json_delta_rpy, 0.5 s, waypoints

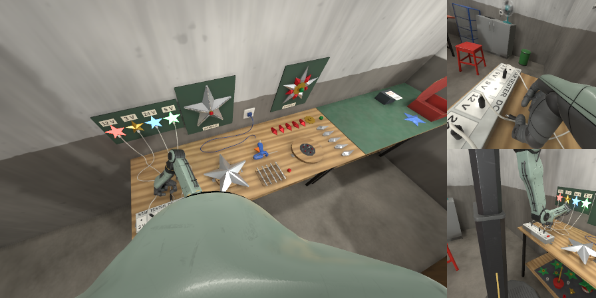R 426 259 48, -34 -8 -94, -14 99 -4, 10, tips 22 36 129, 23 77 130, 8 52 90, -13 48 80. Base. Camera 100 -12 916, 56 -9 -83, -17 -99 0

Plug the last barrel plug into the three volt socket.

{"arm": {"position": {"x": -11.3, "y": 21.5, "z": -22.0}, "rotation": {"roll": -6.0, "pitch": -1.1, "yaw": -0.2}, "grip": 0.09, "thumb": {"thumb_x": 0.1, "thumb_y": 0.1, "thumb_z": 0.0}, "index": {"index_x": -0.2, "index_y": -0.3, "index_z": -0.1}, "middle": {"middle_x": 0.0, "middle_y": 0.3, "middle_z": 0.3}, "ring": {"ring_x": 0.0, "ring_y": 0.0, "ring_z": 0.1}}}
